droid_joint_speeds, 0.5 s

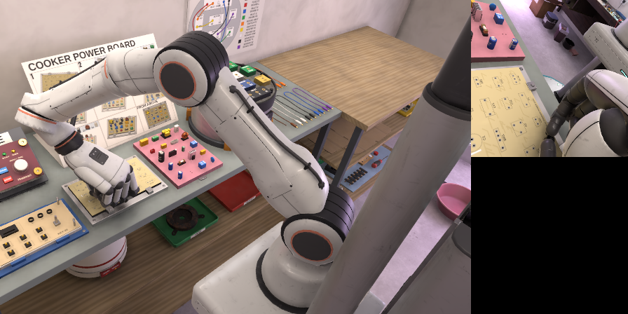R joints -24 45 83 -42 108 136, 539 157 7, 0 -1 -100, -80 -60 1, 0, tips 25 51 154, 26 80 157, 9 64 89, -14 61 80, -31 59 73. Torso joints 471. Base. Camera -111 488 780, 49 -60 -64, -69 -71 15

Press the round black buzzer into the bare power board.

[0.00, 0.00, 0.00, 0.00, 0.00, 0.00, 0.96, -0.003, -0.021, 0.005, -0.003, 0.016, 0.005, 0.000, 0.000, 0.000, 0.000, 0.000, 0.000, 0.000, 0.000, 0.000, 0.000, 0.000, 0.000, 0.000]
